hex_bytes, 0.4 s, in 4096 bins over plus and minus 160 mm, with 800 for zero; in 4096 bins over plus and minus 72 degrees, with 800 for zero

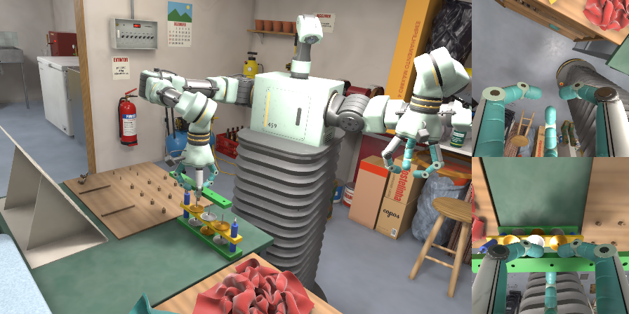R -79 447 857, 0 100 1, -23 -1 97, 31, tips 0 -20 133, 18 10 132, -25 16 133. L 423 292 726, 0 100 0, -99 0 -11, 31, tips 0 23 132, 20 -12 133, -20 -12 133. Base. Camera 1410, 3 36 93, 100 -8 0

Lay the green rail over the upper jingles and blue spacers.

7167607F8800800800E40800800800800800800800800800800800800800800800C88800800800800800800800800800800800800
